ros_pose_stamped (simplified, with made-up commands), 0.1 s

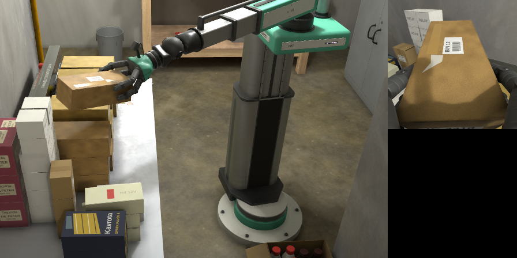R 512 -850 1231, 39 -88 -26, -92 -40 0, 89, tips 18 -52 147, 18 52 147, -18 53 147, -18 -52 147. Camera 1831 -974 1962, -79 24 -56, 26 96 4
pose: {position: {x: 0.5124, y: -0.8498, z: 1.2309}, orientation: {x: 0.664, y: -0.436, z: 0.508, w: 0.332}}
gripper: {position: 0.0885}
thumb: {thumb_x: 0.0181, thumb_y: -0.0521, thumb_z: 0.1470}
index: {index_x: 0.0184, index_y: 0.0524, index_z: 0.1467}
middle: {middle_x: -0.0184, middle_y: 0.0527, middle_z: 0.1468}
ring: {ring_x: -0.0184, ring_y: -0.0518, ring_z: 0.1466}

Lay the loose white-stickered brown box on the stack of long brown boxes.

pose: {position: {x: 0.5352, y: -0.8711, z: 1.2289}, orientation: {x: 0.636, y: -0.482, z: 0.482, w: 0.360}}
gripper: {position: 0.0736}
thumb: {thumb_x: 0.0182, thumb_y: -0.0389, thumb_z: 0.1469}
index: {index_x: 0.0184, index_y: 0.0302, index_z: 0.1457}
middle: {middle_x: -0.0184, middle_y: 0.0319, middle_z: 0.1468}
ring: {ring_x: -0.0184, ring_y: -0.0296, ring_z: 0.1457}
